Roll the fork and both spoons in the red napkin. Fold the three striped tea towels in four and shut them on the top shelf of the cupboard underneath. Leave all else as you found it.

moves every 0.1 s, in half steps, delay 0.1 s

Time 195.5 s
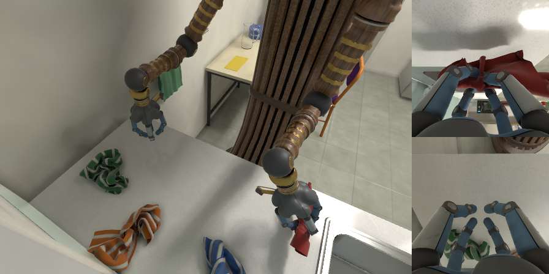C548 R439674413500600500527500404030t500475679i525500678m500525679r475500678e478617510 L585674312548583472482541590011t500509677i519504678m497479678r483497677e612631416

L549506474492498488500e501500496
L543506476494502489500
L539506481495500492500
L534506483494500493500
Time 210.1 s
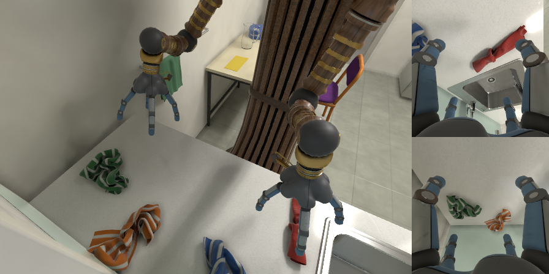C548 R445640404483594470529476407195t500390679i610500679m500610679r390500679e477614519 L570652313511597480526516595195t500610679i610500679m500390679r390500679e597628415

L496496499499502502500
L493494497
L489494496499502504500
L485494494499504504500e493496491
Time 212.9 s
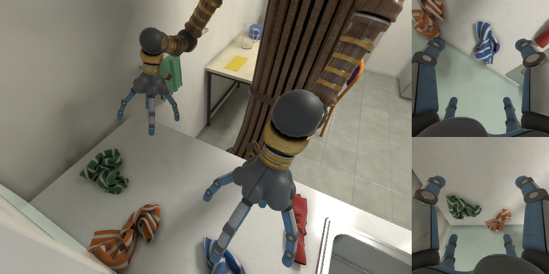C548 R445641404484594470529476407195t500390679i610500679m500610679r390500679e477614519 L523622294476590464562543566195t500610679i610500679m500390679r390500679e592620387

L483482489494516500500e515490465
L486486491494516500500e518492464
L489488489494514498500e520492465
L493492491494514498500e519492467
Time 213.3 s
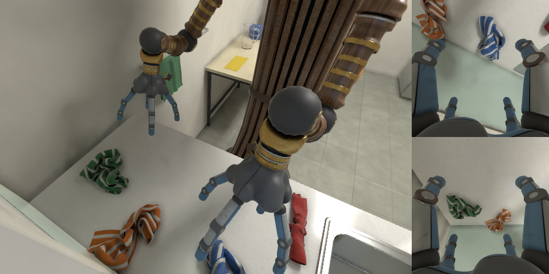C548 R445641404484594470529476407195t500390679i610500679m500610679r390500679e477614519 L519619291473589463570545556195t500610679i610500679m500390679r390500679e596618379

L494496493496514499500e523490468
L498502495497514497500e525492469
L502504494496512494500e525492469
L504508495498512495500e526492471
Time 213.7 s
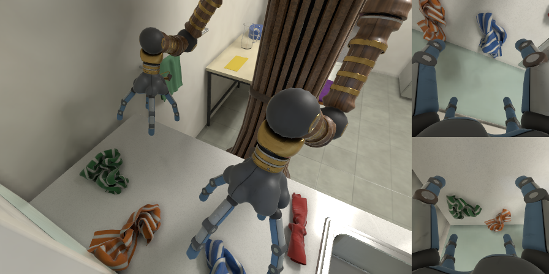C548 R445640404483594470529476407195t500390679i610500679m500610679r390500679e477614519 L517618290472588463575544548195t500610679i610500679m500390679r390500679e601616373

L506510496498512495500e528492472
L509514499498512495500e529492475
L511518500500512494500e529492475
L513520499500510494500e528492477
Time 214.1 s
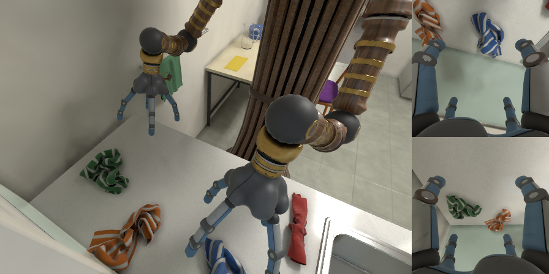C548 R445640404484594470529476407195t500390679i610500679m500610679r390500679e477614519 L518621289473589463582542540195t500610679i610500679m500390679r390500679e607615367

L517522500500510494500e529492479
L519524501501510492500e529492479
L519526501503508493500e527492480
L520528503503508493500e528494483
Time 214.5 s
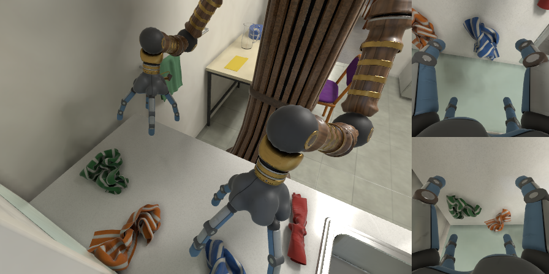C548 R445640404483594470529476407195t500390679i610500679m500610679r390500679e477614519 L521627289476591466587536533195t500610679i610500679m500390679r390500679e614614363

L522526504503508493500e527494485
L522526504502506494500e527494487
L522526504502506494500e524494488
L522526504503506493500e522494487
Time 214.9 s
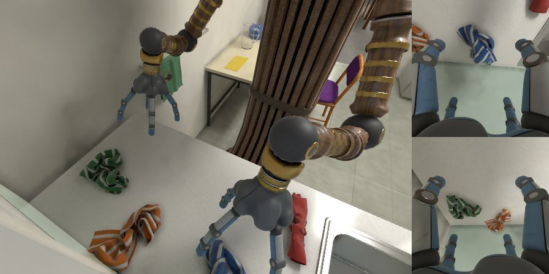C548 R445640404483594470529476407195t500390679i610500679m500610679r390500679e477614519 L525633289479592468591531529195t500610679i610500679m500390679r390500679e620613361

L521526506503506493500e519494488
L519524505502504494500e519494490
L519520505503504497500e518494492
L519518505503504497500e516494491
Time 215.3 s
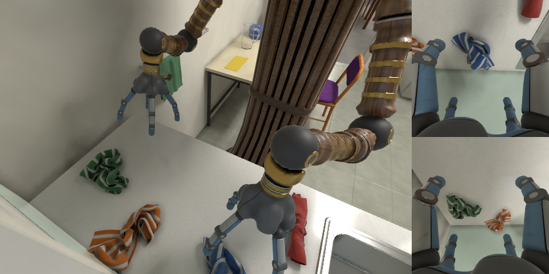C548 R445640404483594470529476407195t500390679i610500679m500610679r390500679e477614519 L529639290482594470593526526195t500610679i610500679m500390679r390500679e625613360

L518516505501502496500e512496492
L516514504501502496500e507496492
L511512504503502497500e505494493
L509508504e505494493
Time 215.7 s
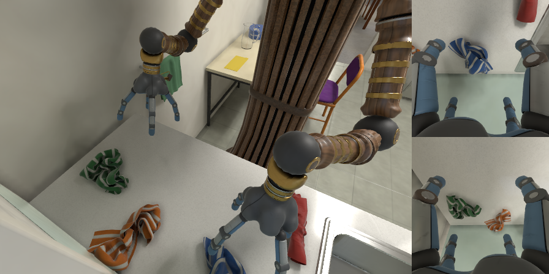C548 R445640404483594470529476407195t500390679i610500679m500610679r390500679e477614519 L533643291484595472594523524195t500610679i610500679m500390679r390500679e629613359

L507506503501500498500
L506504502
hold
hold
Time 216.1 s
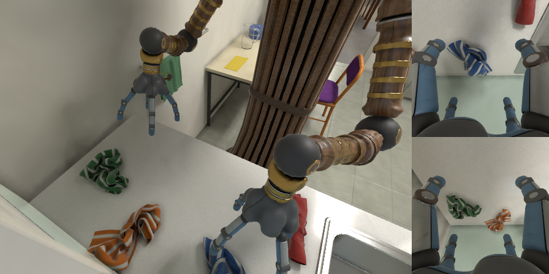C548 R445640404483594470529476407195t500390679i610500679m500610679r390500679e477614519 L534644291485595473594522524195t500610679i610500679m500390679r390500679e630612359

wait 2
R503498503e502504494
R502498505e504504495
R502496507499498502500e503502499
R502494511501498503500e502500501
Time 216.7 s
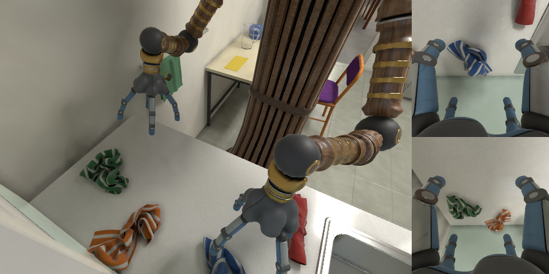C548 R445640405483594470529476407195t500390679i610500679m500610679r390500679e478615519 L534644291485595473594522524195t500610679i610500679m500390679r390500679e630612359

R501494513501498503500e504502501 L503498503
R501494515501498503500e506502502
R501494520501498503500e507502505
R502492522503496503500e507504505 L502498501
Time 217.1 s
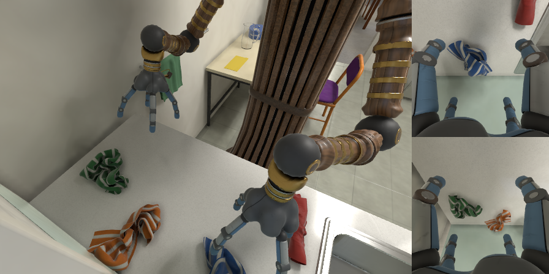C548 R445639407482594471531477408195t500390679i610500679m500610679r390500679e479615521 L534644292485595473594522524195t500610679i610500679m500390679r390500679e630613359

R502490524e509504504
R501490526503496503500e511504504
R500490528503496503500e512504507
R503488531503496503500e514506508
